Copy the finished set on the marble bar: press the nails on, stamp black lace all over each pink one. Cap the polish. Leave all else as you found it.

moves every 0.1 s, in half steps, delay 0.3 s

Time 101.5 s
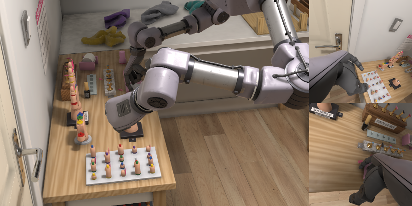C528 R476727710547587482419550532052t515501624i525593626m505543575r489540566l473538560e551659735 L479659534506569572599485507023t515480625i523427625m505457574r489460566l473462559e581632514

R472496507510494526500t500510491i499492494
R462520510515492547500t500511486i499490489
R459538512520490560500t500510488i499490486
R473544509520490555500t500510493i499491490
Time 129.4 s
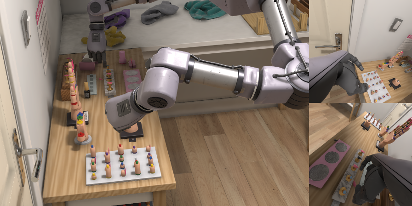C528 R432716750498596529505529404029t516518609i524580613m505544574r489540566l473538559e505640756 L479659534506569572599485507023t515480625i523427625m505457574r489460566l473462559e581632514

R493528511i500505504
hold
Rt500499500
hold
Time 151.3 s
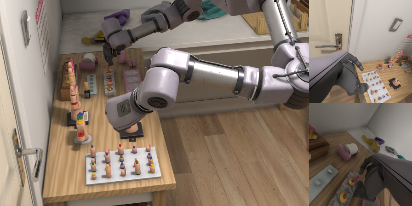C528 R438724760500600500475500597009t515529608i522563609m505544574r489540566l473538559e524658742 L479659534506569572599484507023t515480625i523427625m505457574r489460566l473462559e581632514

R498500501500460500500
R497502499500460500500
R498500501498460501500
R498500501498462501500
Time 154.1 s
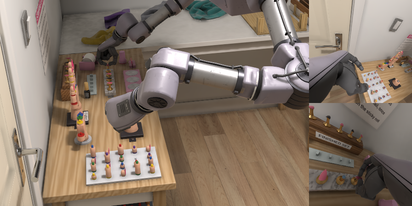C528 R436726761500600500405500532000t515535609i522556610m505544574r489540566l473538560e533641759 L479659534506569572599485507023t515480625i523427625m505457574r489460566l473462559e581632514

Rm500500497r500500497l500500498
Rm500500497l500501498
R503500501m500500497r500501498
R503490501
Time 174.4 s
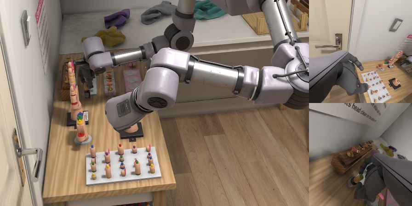C528 R422724707500600500459500591011t516527608i522562609m505543574r489540566l473538559e514672695 L479659534506569572599485507023t515480625i523427625m505457574r489460566l473462559e581632514

Rt500504500i500496500
Rt500499500i500499500
Rt501502498i500498498m500500499r500500499
R502502499t501504497i500496497m500500497r500500497l500500498
Rt501507497i500495497
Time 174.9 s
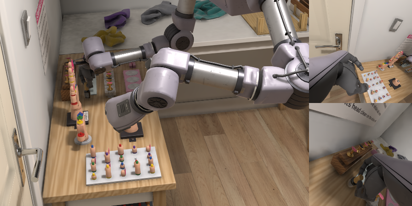C528 R422724707500600500459500591005t515531609i522558610m505543574r489540566l473538559e514672695 L479659534506569572599485507023t515480625i523427625m505457574r489460566l473462559e581632514

Rt501505498m500500497r500500497l500500497
Rt501506499i500494498m500500497r500500497
Rm500500497l500500498
Rm500500497r500500497l500500498
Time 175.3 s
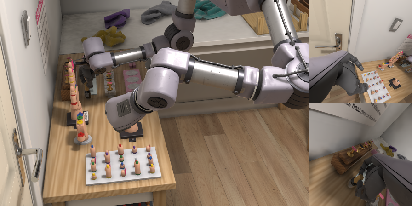C528 R422724707500600500459500591004t516532607i522557609m505544572r489540564l473538558e514672695 L479659534506569572599484507023t515480625i523427625m505457574r489460566l473462559e581632514

Rt501507498i500494497m500500497r500501497l500500498
R500500500
R503496498m500500497r500501497l500501498
R510490497
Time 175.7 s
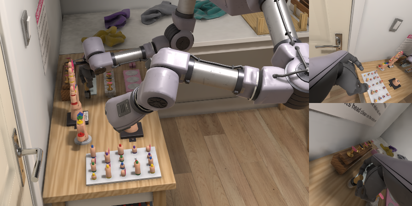C528 R422724707500600500459500591004t515532608i522557609m505544568r489540560l473538555e514672695 L479659534506569572599485507023t515480625i523427625m505457574r489460566l473462559e581632514

R520492495
R526500492m500501498r500501499l500501498
R519506494t501507497i499493496
R508510498t501504499i500495498
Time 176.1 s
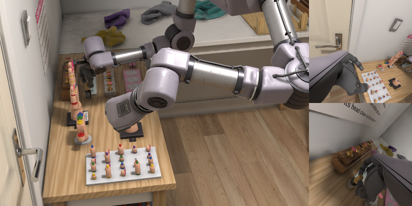C528 R423723706500600500459500591003t515532608i522557609m505544565r488541557l473538553e515672695 L479659534506569572599485507023t515480625i523427625m505457574r489460566l473462559e581632514

R500506500t501501499i500498499m500499501l500500501
Rt501500500i500501500r500499500
Rt500499500l500499501
Rt500499500i500502500
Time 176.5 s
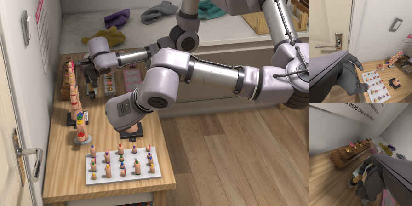C528 R427724705500600500459500591003t514532608i522556609m505545563r488542556l472539551e518673695 L479659533506569572599484507023t515480625i523427625m505457574r489460566l473462559e581632514

Rt500498500
Rt500496500i500504500
Rt501493500i501508500m500500503r500499503l500500502
Rt501492500i501511500m500500506r500499505l500499505
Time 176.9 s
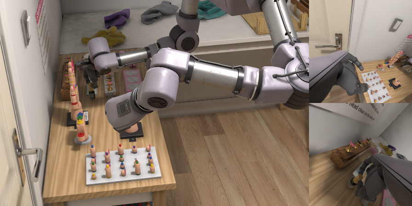C528 R427724705500600500459500591005t515531608i522558609m505543564r488541556l473538552e518673695 L479659534506569572599485507023t515480625i523427625m505457574r489460566l473462559e581632514

Rm500500506r500500507
Rt500498500m500500506r500499506l500500504
Rm500500504r500500505l500500503
Rm500500503
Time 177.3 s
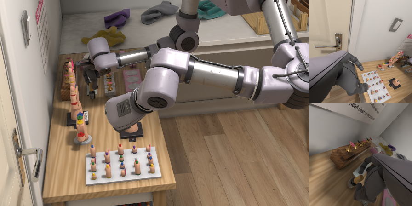C528 R427724705500600500459500591017t515523608i523567609m505543568r489540560l473538555e518673695 L479659534506569572599485507023t515480625i523427625m505457574r489460566l473462559e581632514

hold
hold
R500482500
R500460500500496500500t500498500i500502500
R497434499501482502500
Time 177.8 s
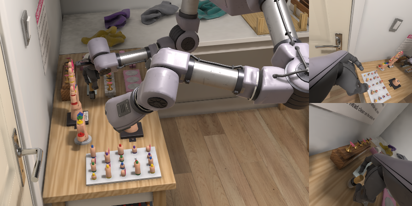C528 R427724705500600500459500591019t515523608i523570609m505543574r489540566l473537559e518673695 L479659534506569572599485507023t515480625i523427625m505457574r489460566l473462559e581632514

R495416499504466502500
R493402495504444502500
R489396493505426504500
R487394494506416506500
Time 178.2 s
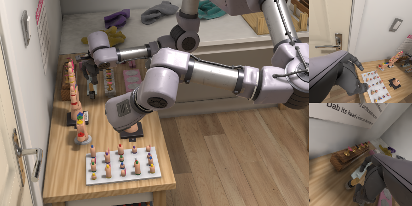C528 R426716705499600500454500589021t515521608i523571609m505543574r489540566l473537559e519673696 L479659533506569572599485507023t515480625i523427625m505457574r489460566l473462559e581632514

R487396494506416506500
R485396495502418508500
R486396496501418509500
R489412497500430507500
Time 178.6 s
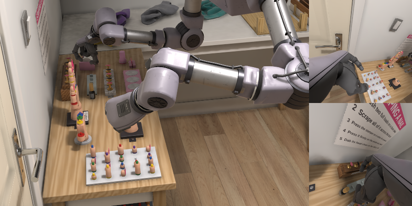C528 R424695704495600503417495556022t515521608i523572609m505543574r489540566l473537559e523672705 L479659533506569572599484507023t515480625i523427625m505457574r489460566l473462559e581632514

R491428496500440504500
R493438495499450503500
R494446497498458504500
R493458500497466502500
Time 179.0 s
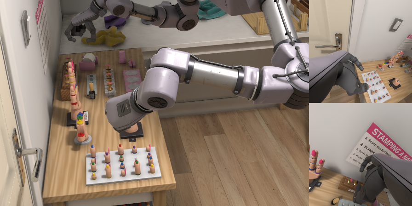C528 R421674703488599501401488502022t515521608i523572609m505543574r489540566l473537559e519661735 L479659534506569572599485507023t515480625i523427625m505457574r489460566l473462559e581632514

R496478498497480499500
R496492498
hold
hold
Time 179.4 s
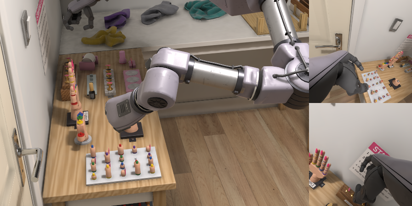C528 R420663702486599497405486471022t515521608i523572609m505543574r489540566l473537559e511629765 L479659534506569572599485507023t515480625i523427625m505457574r489460566l473462559e581632514

hold
hold
hold
Rt500500501i500501502m500500501
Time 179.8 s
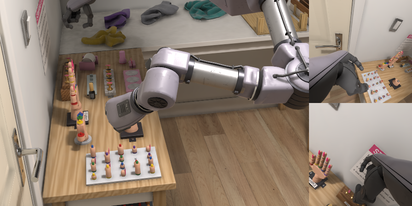C528 R420661701487599496406486468022t515521608i523572609m505543574r489540566l473537559e509624767 L479659534506569572599485507023t515480625i523427625m505457574r489460566l473462559e581632514

Rt500496507i500507509m500501510
Rt500485515i501519516m500512533
Rt500473514i502525513m500534546
Rt500472508i502525505m500554539
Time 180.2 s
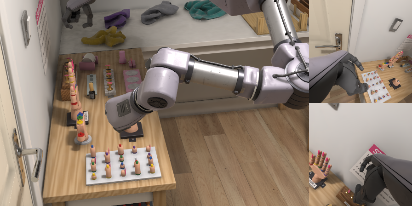C528 R420662701487599496406486468022t515521609i523573611m505543574r489540566l473537559e509624768 L479659534506569572599485507023t515480625i523427625m505457574r489460566l473462559e581632514

Rm500550520
Rm500530504
Rm500514499
Rm500506499
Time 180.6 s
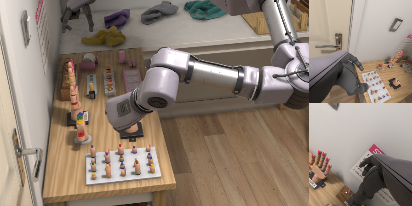C528 R420662701487599496406486468086t515492624i526603625m505584625r489540566l473537559e510624768 L479659534506569572599485507023t515480625i523427625m505457574r489460566l473462559e581632514

Rt500499500
B500499500
B497496501
B492489502
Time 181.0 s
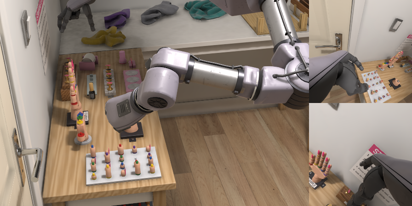C528 R420662701487599496406486468096t515488623i526605625m505606625r489540566l473537559e510624768 L479659534506569572599485507023t515480625i523427625m505457574r489460566l473462559e581632514

B487482504
B483475506
B478468507
B474462508
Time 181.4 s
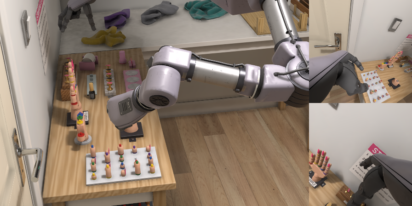C528 R421662704487599496406486468096t515488623i526605625m505606625r489540566l473537559e510624770 L480659536505569572599484507023t515480625i523427625m505457574r489460566l473462559e582632516

B471457509
B468452511
B465448511
B463445512
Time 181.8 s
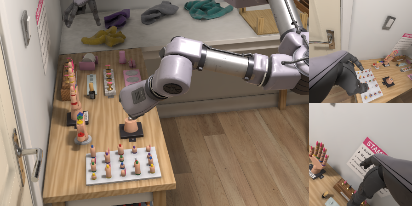C528 R424662718487599495407486466096t515488623i526605625m505606625r489540566l473537559e512624783 L487659551504569573598484509023t515480625i523427625m505457574r489460566l473462559e588632532

B461443512
B460441513
B459439513
B460440513
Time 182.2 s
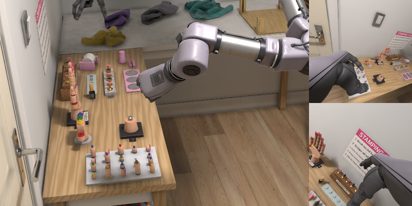C528 R428662739487599495408486463096t515488623i526605625m505606625r489540566l473537559e514624807 L497659575501569573598485513023t515480625i523427625m505457574r489460566l473462559e599632558

B460441513
B461443512
B463446512
B464448512
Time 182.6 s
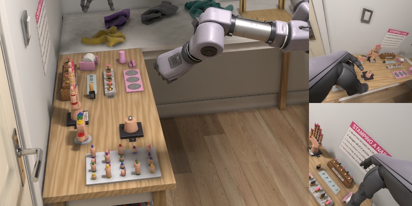C528 R433662764487599495410486459096t515488623i526605625m505606625r489540566l473537559e515624835 L508659603499569573597485517023t515480625i523427625m505457574r489460566l473462559e610632589

B467452511
B471457509
B475463508
B479469506
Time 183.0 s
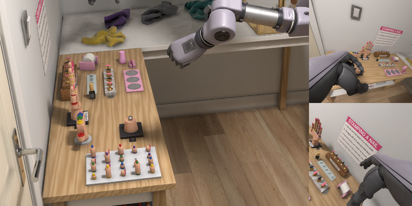C528 R436662786488599494411486456096t515488623i526605625m505606625r489540566l473537559e516624861 L517659628496569573597485520023t515480625i523427625m505457574r489460566l473462559e619632619

B483475505
B488482504
B492488503
hold
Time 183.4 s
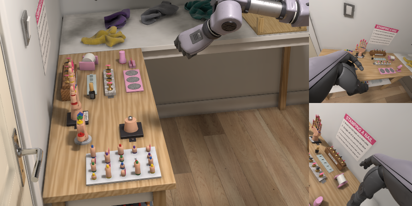C528 R438662801488599494412486454096t515488623i526605625m505606625r489540566l473537559e516624879 L522659645494569572596484522023t515480625i523427625m505457574r489460566l473462559e625632639

hold
hold
hold
hold
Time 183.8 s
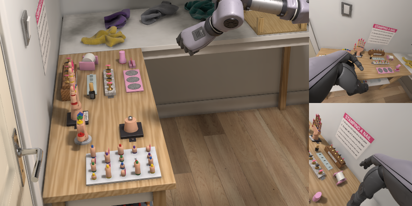C528 R438662805488599494412486454096t515488623i526605625m505606625r489540566l473537559e516624885 L523659649494569572596485523023t515480625i523427625m505457574r489460566l473462559e627632647

hold
hold
R500502500 L500502500
R500510500e500510500 L500510500e500510500
R500520500e498518501 L500520500e500520500
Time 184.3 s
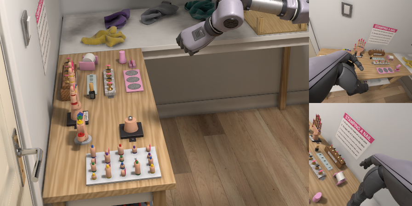C528 R438662805488599494412486454096t515488623i526605625m505606625r489540566l473537559e516624885 L523659649494569572596485523023t515480625i523427625m505457574r489460566l473462559e627632646

R500530500e498528501 L500530500e500532500
R500540500e501544497 L500540500e500540500
R500550500e507564492 L500550500e499548503
R500554500e511576487 L500554500e499552505
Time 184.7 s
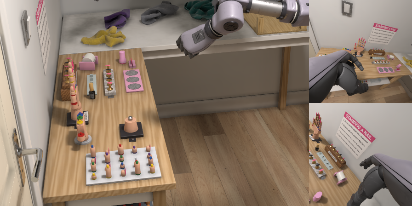C528 R438664805488599494412486454096t515488623i526605625m505606625r489540566l473537559e516626885 L523662649494569572596484523023t515480625i523427625m505457574r489460566l473462559e627634646

R500548500e507560492 L500548500e499546503
R500542500e501546497 L500542500e500542500
R500540500e500542500 L500540500e502540499
R500538500e498538501 L500538500e501538497
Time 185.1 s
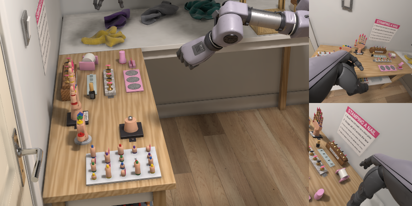C528 R438675805488599494412486454096t515488623i526605625m505606625r489540566l473537559e517638883 L523673649494569573596485523023t515480625i523427625m505457574r489460566l473462559e627644647

R500538500e497534502 L500538500e501538497
R500540500e498540501 L500540500e500540500
R500544500e501548497 L500544500e500544500
R500542500e500542500 L502542499e500542500
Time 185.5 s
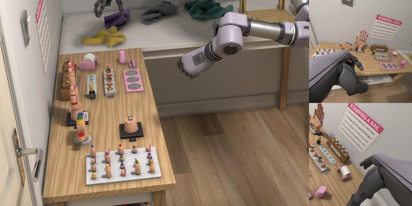C528 R438684805488599494412486454096t515488623i526605625m505606625r489540566l473537559e517648883 L523681649494569572596485523023t515480625i523427625m505457574r489460566l473462559e627653647

R500538500e497534502 L500538500e502538499
R500540500e498538501 L500540500e500542500
R500542500e500544500 L500542500e500544500
R500542500e500544500 L500542500e500542500
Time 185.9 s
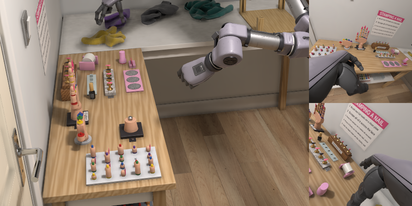C528 R438692805488599494412486454096t515488623i526605625m505606625r489540566l473537559e517656883 L523690649494569572596484523023t515480625i523427625m505457574r489460566l473462559e627662647

R500544500e501546497 L500544500e500544500
R500540500e498540501 L500542500e500542500
R500540500e498538501 L500540500e500540500
R500540500e500540500 L500540500e500540500
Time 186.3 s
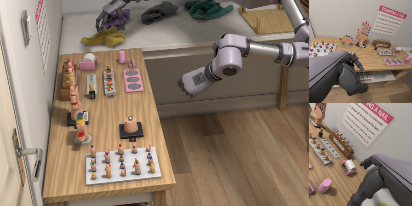C528 R438701805488599494412486454096t515488623i526605625m505606625r489540566l473537559e517665883 L523699649494569572596485523023t515480625i523427625m505457574r489460566l473462559e627670647

R500542500e502542499 L500540500e500540500
R500538500e497536502 L500538500e499540498
R500532500e490516510 L500532500e501536495
R500520500e487500514 L500522500e501524495
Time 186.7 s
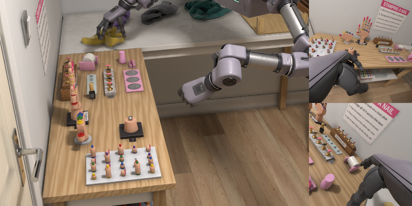C528 R438710805488599494412486454096t515488623i526605625m505606625r489540566l473537559e517674883 L523708649494569572596485523023t515480625i523427625m505457574r489460566l473462559e627679647

R500510500e494498506
Re498502501
hold
L500502500
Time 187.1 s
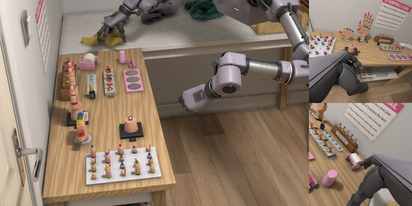C528 R438716805488599494412486454096t515488623i526605625m505606625r489540566l473537559e516678885 L523714649494569572596484523023t515480625i523427625m505457574r489460566l473462559e627686646

hold
Rt500503501i500499500m500499500
R497500490t500506501i500496501m500496500 L487502505t500501500i500498501
R495500471502496499500t500509501i499493500m500492500 L470504515
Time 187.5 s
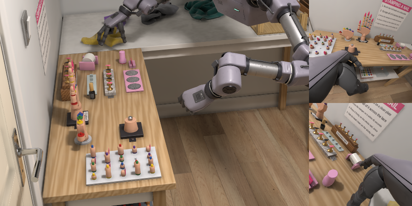C528 R438716805488599494412486454096t515488623i526605625m505606625r489540566l473537559e516678885 L523714649494569572596485523023t515480625i523427625m505457574r489460566l473462559e627687646

R493498444502492499500t500510500i499493499m500490500 L447506524i500499500
R491496424502488499500t500510500i499493499m500489500 L430506531500498500500
R487496413502486499500t500511500i499493499m500489500 L419508540
R486496404502484496500t500511500i499491500m500489500 L410510545500498500500
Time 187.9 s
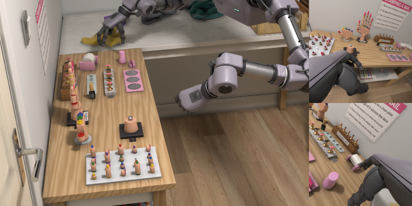C528 R437716801488599494413487452089t515495624i525598626m505601625r489540566l473537559e517691877 L519714651494569572596484523025t515481625i523425626m505457574r489460566l473462559e623692648

R488496394502484496500t500511500i499490500m500489500 L402512550498498501500
R486494388502484496500t500511500i499489500m500489500 L395510551498498501500
R487496392503484498500t500511500i499489500m500489500 L399510549500498500500
R489496389503482498500t500509500i499489500m500490500 L399512553500498500500
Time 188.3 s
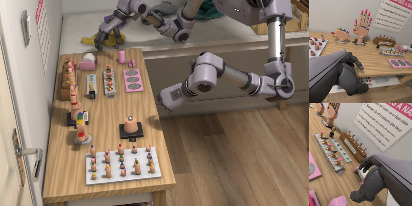C528 R435715782491599494418489443064t515508624i524587625m505587625r489540566l473537559e515717838 L501716659493568573596484524025t515481625i523426625m505457574r489460566l473462559e600709662

R488496391502482499500t500502500i500499500m500499500 L403510551
R487494390501484497500t500506499i500497500m500497499r500500498l500500498 L399510553498496501500
R485494393502484496500t500499500i500498500m500498500r500500501l500500501 L397510550
R486494391503484498500i500499500m500499500r500500501l500500501 L397512550
